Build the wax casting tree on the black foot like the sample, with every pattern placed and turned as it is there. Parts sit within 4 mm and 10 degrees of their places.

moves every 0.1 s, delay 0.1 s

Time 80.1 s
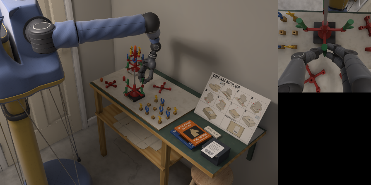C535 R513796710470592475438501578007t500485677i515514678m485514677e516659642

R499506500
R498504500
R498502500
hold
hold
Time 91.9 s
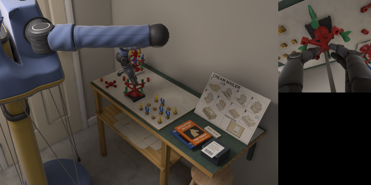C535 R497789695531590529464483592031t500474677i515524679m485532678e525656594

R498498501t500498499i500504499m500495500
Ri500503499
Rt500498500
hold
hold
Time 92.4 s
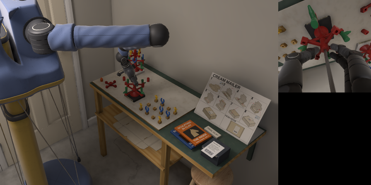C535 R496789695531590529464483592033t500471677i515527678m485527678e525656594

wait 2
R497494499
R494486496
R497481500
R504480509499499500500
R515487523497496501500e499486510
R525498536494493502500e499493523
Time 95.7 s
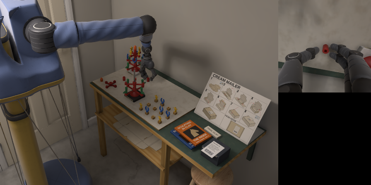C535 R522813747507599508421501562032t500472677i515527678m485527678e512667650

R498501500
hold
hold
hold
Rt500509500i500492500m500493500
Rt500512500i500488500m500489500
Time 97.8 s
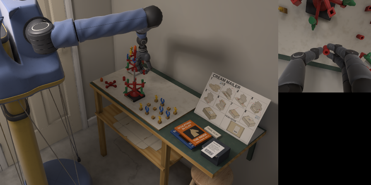C535 R512783726508599509418501557009t500485676i515516678m485517678e519642627

R479452460499495501500
R479453459499496501500
R479453458499497501500e500467459
R477459457499497501500
R476467456
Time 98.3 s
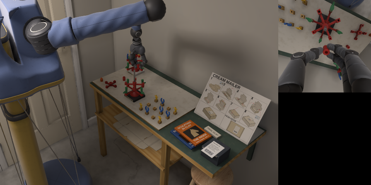C535 R501759705507599509414501551009t500485676i515516678m485517678e520625605

R481481464
R490493481498499500500
R496501496
hold
hold
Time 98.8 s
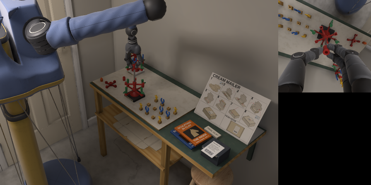C535 R496756695507599508413502550009t500485676i515516678m485517678e520622598

hold
hold
hold
R499501499501505502500
R499503498503509504500e502509486
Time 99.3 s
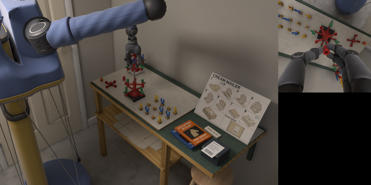C535 R496756695506599508415501552009t500485676i515516678m485517678e520623597

R499504497503508503500
R499503498502505502500
R498503500
R498504501
R498505501
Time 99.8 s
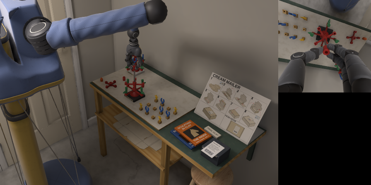C535 R496759694503599511419496559009t500485676i515516678m485517678e521625593

R498505500
hold
hold
hold
R498504500
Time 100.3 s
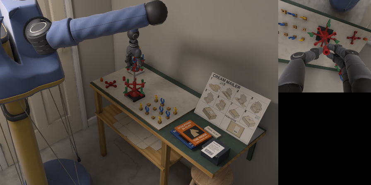C535 R496760694503599511419496559009t500485676i515516678m485517677e521626593

R498511500
R499521500
R498529500e504520506
R498539500e505527508
R498543499e505531507
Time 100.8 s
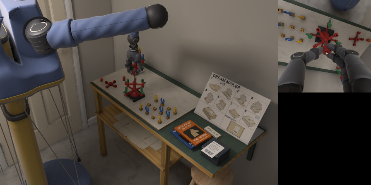C535 R496775694503599510419496559009t500485676i515516678m485517677e523634596

R498535499e504526504
R498521499
R498509499
hold
R498500500
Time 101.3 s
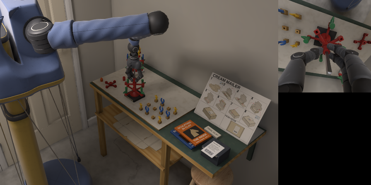C535 R497783694503599511419496559009t500485676i515516678m485517678e524642598

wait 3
Rt500506498i500495498m500495498
Rt500499500i500499500m500499500
Rt500498500i500501500m500501500
Rt500497500i500503500m500503500
Rt500497500i500504500m500504500
Rt500493500i500507500m500506500
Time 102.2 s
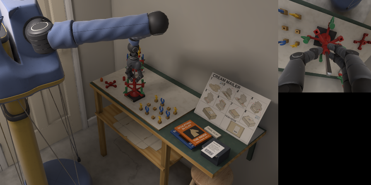C535 R496783694503599511419496559015t500481676i515519678m485520678e524642598

Ri500505500m500506500
Rm500503500
Rm500499500
Rm500499500
R498493500m500499500
R498484499
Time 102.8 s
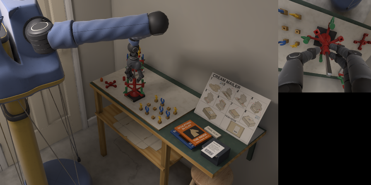C535 R496783694503599511419496559026t500475676i515524678m485524678e524641598

R492478493500498500500
R482478484501495501500
R478486472502489503500e499493465
R481495461503482505500
R489503454505476506500
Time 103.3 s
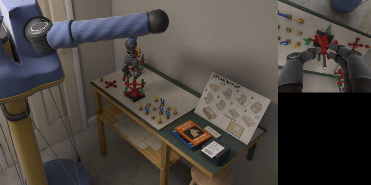C535 R490775686499599513413493549026t500475676i515524678m485524678e523637584

R498508453508473506500
R506511456509471507500e490516424
R510513459510470506500e487514432
R513514462512469505500e485513441
R516516465513470505500e484525443
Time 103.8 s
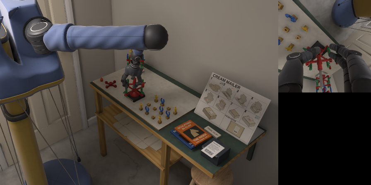C535 R491781661478595524403479493026t500475676i515524678m485524678e518644549

R519516467515471504500e481539444
R523519467516472504500e483538452
R527521469516473503500e487532468
R531523474516475502500e492527484
R535526482515479501500
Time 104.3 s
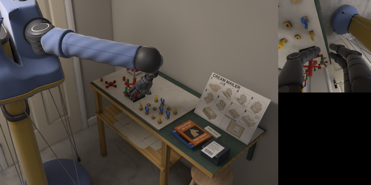C535 R502790646459586532418481446026t500475676i515524678m485524678e511661529

R539527491512485500500
R532525498508490499500
R518513502
R506503502
hold
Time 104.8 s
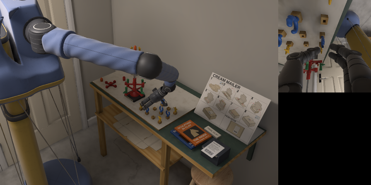C535 R518801643451580536431490429026t500475676i515524678m485524678e513665535

hold
hold
hold
hold
hold
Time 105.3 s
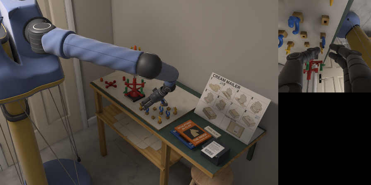C535 R518801643452580536430490429026t500475676i515524678m485524678e513665535

hold
hold
R498504501t500501500i500499500m500499500
R498511501t500505499i500496499m500496499
R498515500t500501500i500499500m500499500
R498514500
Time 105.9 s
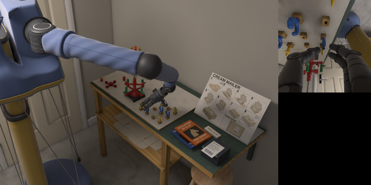C535 R517804643452580536430490429021t500478676i515522678m485522678e514667536

R499509500t500498501
R499505500
R499502500
hold
hold
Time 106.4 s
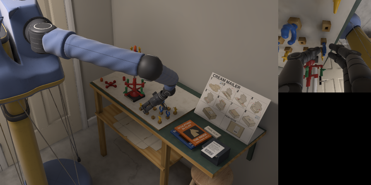C535 R518809643452580536430490429023t500476677i515522678m485522678e514669537

R498499500
hold
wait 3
Rt500506500i500496500m500496500
hold
Rt500506500i500495500m500495500
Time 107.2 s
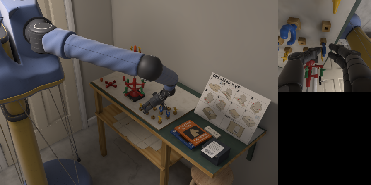C535 R517809643452580536430490429017t500480677i515520678m485520678e514669537

Rt500506500i500495500m500495500
Rt500506500i500495500m500496500
Rt500506500i500495500m500495500
Rt500506500i500495500m500495500
Rt500505500i500495500m500495500
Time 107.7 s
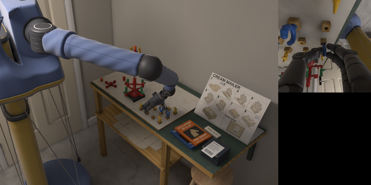C535 R517809643452580536430490429001t500489677i515512678m485513678e514669537

Rt500501500i500495500m500499500
Rt500502499i500499500m500499500
Rt500506497i500497498m500496498
Rt500511495i500494497m500493497
Rt500513494i500491496m500491496
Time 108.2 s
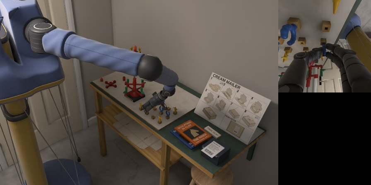C535 R517809643452580536430490429000t500491676i515511678m485512678e514669537

Rt500511495
R499495501m500491496
R499488501t500509496
R504483504i500491496e502491503
R514482510500499500500
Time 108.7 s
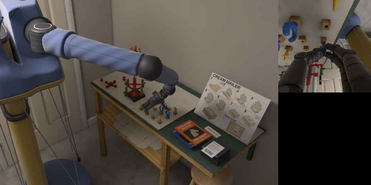C535 R518805644452580536430490429000t500493676i515511678m485511677e514667537

R520479523500496500500
R519475538499491499500
R514472550499487498500
R506471554499485497500
R498472553499483497500e515478569
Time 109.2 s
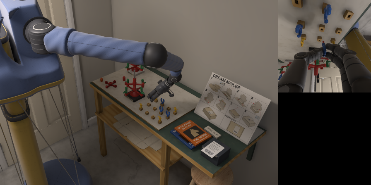C535 R527792665449582525445491417000t500493676i515511678m485511677e521660559

R493472552499482498500
R489474551499481499500
R485476551499481500500
R482478550499481501500
R478479551499481501500
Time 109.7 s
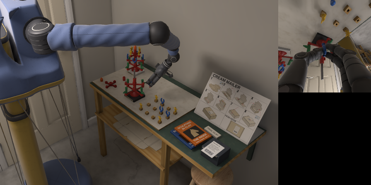C535 R521781688444582508472490404000t500493676i515511678m485511677e524649597

R472481549500483502500
R466484547500484502500
R460492539500487502500
R453502527500491502500e492502537
R459508514500495501500e496509519
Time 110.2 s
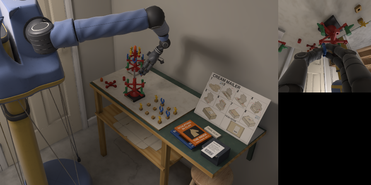C535 R503776710441580493498489401000t500493676i515511678m485511677e520644626

R476505504e498507508
R491502500
hold
hold
hold
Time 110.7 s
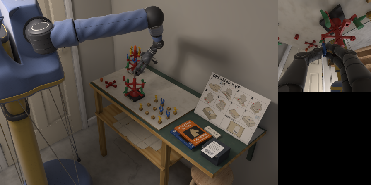C535 R498778711441580492500490401000t500493676i515511678m485511677e520645627

hold
R499501500499499502500
R500503500499499503500
R500503500499499502500
R499503500
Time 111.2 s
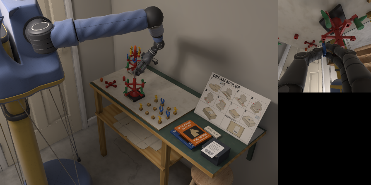C535 R498779711439579490501488401000t500493676i515511678m485511677e519646629

R498503500
R498504500
R498505500
R498506500
R498506501
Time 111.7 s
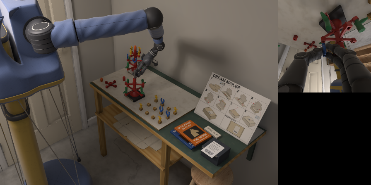C535 R498782711439578490501488401000t500493676i515511678m485511677e519648630

R499505501
hold
R499500500500500500500i500490496
R498499500
hold
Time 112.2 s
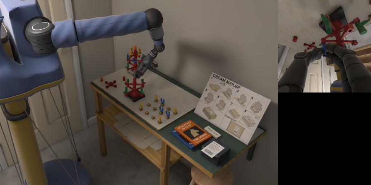C535 R498783711439578490501488401000t500493676i515511678m485511677e519650631

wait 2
Rt500504499i500495498m500496499
Rt500499500i500499500m500499500
Rt500499500i500502500m500502500
Rt500497500i500503500m500503500
Rt500496500i500504500m500504500
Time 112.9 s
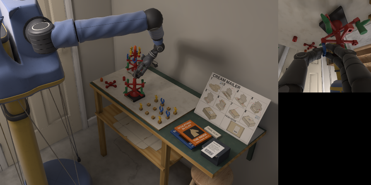C535 R498783711439578490501488401000t500491676i515512678m485512678e519650631

Rt500489500i500507500m500508500
Rt500484500i500508500m500509500
Rt500489500m500506500
Ri500504500
Rm500501500
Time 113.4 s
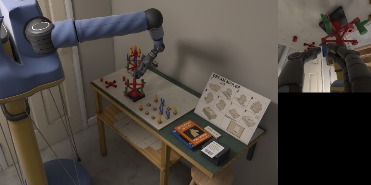C535 R498783711439578490501488401023t500476676i515522678m485522678e519650631

R499494500
R499484500
R506478497500501500500
R519477491500503499500
R533485483500507498500
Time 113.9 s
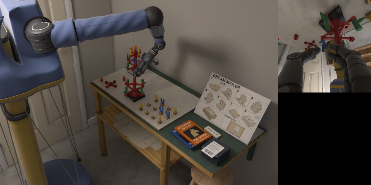C535 R503776708439579492498488401024t500476676i515522678m485522678e519645627

R543493477500512497500
R545503472499516497500
R543508471500519497500
R540510471500521497500
R538512470500521497500
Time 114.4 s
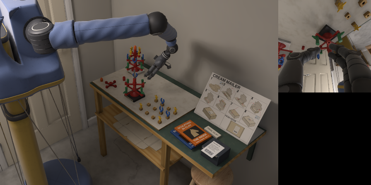C535 R524778696443582508471489405024t500476676i515522678m485522678e524648604

R534515469501521498500
R532519468502521499500
R529523465502521501500
R525527463502519502500
R518531462502516501500
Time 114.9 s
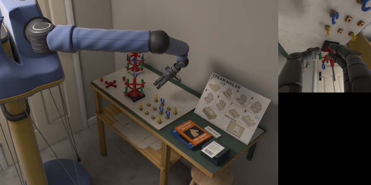C535 R542791677450581531437490423024t500476676i515522678m485522678e524662576

R511534462501512501500
R504527471501507501500
R500515484e498511492
R499504496500501499500e500503500
Re500501503
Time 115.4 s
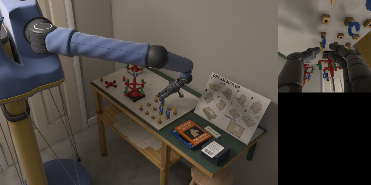C535 R545801667452580537430490429024t500476676i515522678m485522678e522669564

hold
hold
hold
hold
R498504499
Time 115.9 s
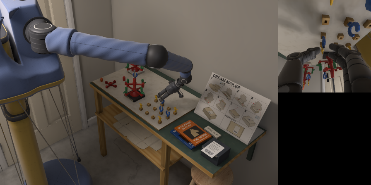C535 R545801667452580537430491429024t500476676i515522678m485522678e522669564

R498510499500499500500
R498515499
R498514500
R498510500
R499505500
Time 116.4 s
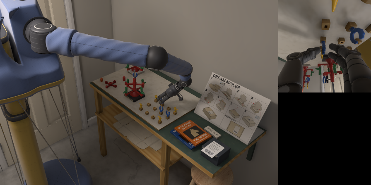C535 R545807667452580536431490429024t500476676i515522678m485522678e522673566

hold
R498500500
R498499500
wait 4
R498498499
hold
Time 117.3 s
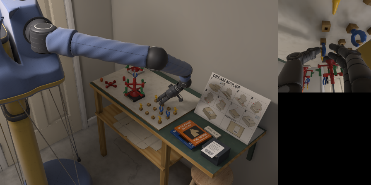C535 R545808666452580536431491429024t500476676i515522678m485522678e522673566

hold
hold
Rt500504500i500495500m500495500
hold
Ri500495500
Rt500504501i500495500m500495500
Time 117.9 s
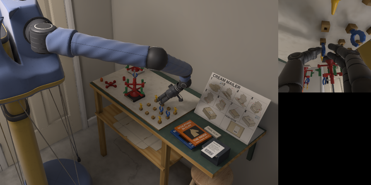C535 R545808666452580536431491429016t500479676i515518678m485518678e522673566

Ri500495500m500495500
Rt500504500i500495500
Rt500506500i500494500m500495500
Rt500506500i500494500m500495500
Rt500505500i500494500m500495500
